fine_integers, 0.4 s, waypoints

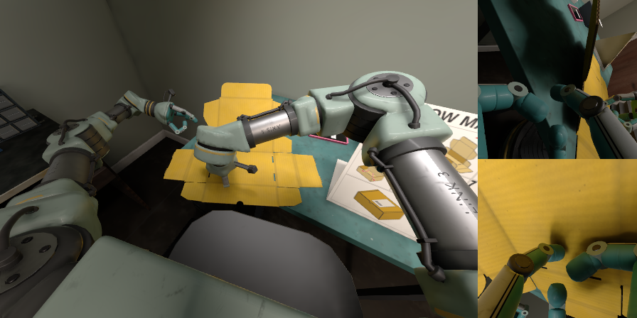R 405 173 17, 44 17 -88, -79 55 -28, 9, tips 0 1 145, 16 9 108, -16 9 108. L 573 367 49, 21 -94 -28, -1 -29 96, 9, tips 0 0 147, 16 -9 108, -17 -9 108. Base. Head 17 49. Camera 97 24 442, 63 19 -75, 30 -96 0
40459,17332,1701,-13030,23173,-938,938,0,80,14527,1616,924,10827,-1624,917,10825,57293,36654,4862,18559,1333,2006,950,0,-40,14694,1640,-904,10804,-1670,-929,10790,0,0,0,2996,8511

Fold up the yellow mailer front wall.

40459,17332,501,-13140,23318,-943,973,0,2,14713,1625,927,10819,-1633,926,10817,60244,27100,3862,17149,1303,1309,938,0,-41,14697,1649,-908,10796,-1677,-930,10781,23,60,13,3002,8508
